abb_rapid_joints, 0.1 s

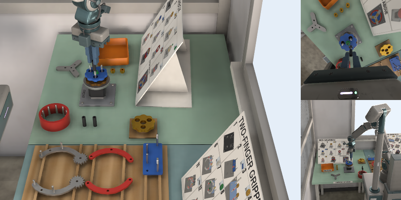R joints -25 28 19 109 -13 45 -14, 428 304 165, 1 0 -100, 90 -43 1, 11. Torso joints 497. Base. Camera 632 -1023 1104, -1 77 -64, 100 1 0
MoveAbsJ [-24.6,28.0,19.0,109.1,-13.0,44.5,-13.6], vmax, fine, tool0;
g_MoveTo 10.6;
Set_torso [497.1];
Set_base [0.0,0.0,0.0];

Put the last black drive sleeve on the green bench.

MoveAbsJ [-23.6,26.1,17.6,109.8,-11.3,45.2,-10.4], vmax, fine, tool0;
g_MoveTo 8.4;
Set_base [0.0,0.1,0.0];
